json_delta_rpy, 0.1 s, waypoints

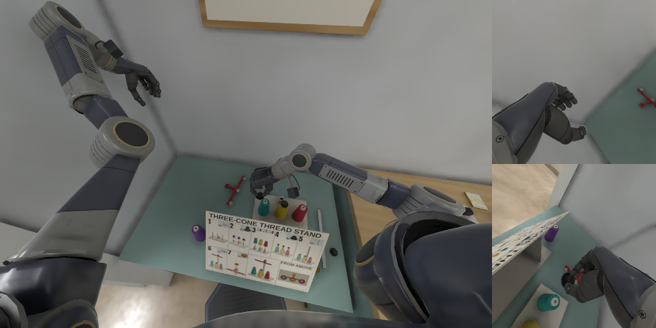R 403 -115 252, -2 0 -100, 26 97 -1, 8, tips 16 29 124, 16 59 126, 7 44 66, -10 42 59, -21 41 53. L 696 231 517, -6 -2 -100, -83 55 3, 50, tips 15 -15 124, 21 -79 126, 4 -79 125, -12 -80 122, -27 -82 109. Base. Camera 110 -13 822, 61 -10 -78, -16 -99 0

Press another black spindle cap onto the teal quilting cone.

{"right": {"position": {"x": 14.0, "y": -32.7, "z": -43.1}, "rotation": {"roll": -2.0, "pitch": -9.5, "yaw": 8.8}, "grip": 0.00, "thumb": {"thumb_x": 0.4, "thumb_y": 5.4, "thumb_z": -1.1}, "index": {"index_x": 0.4, "index_y": -4.9, "index_z": -1.4}, "middle": {"middle_x": 0.0, "middle_y": -0.2, "middle_z": -0.2}, "ring": {"ring_x": -0.1, "ring_y": 0.0, "ring_z": -0.3}, "little": {"little_x": 0.3, "little_y": 0.0, "little_z": 0.0}}, "left": {"position": {"x": 0.1, "y": 0.6, "z": -0.1}, "rotation": {"roll": 0.1, "pitch": -0.1, "yaw": 0.2}, "thumb": {"thumb_x": 0.1, "thumb_y": 0.3, "thumb_z": 0.0}, "index": {"index_x": 0.0, "index_y": 0.2, "index_z": 0.0}, "middle": {"middle_x": -0.1, "middle_y": -1.1, "middle_z": -0.3}, "ring": {"ring_x": 0.0, "ring_y": 0.4, "ring_z": 0.0}}, "base": {"forward": 0.7, "left": 0.0, "turn_left": 0.0}}
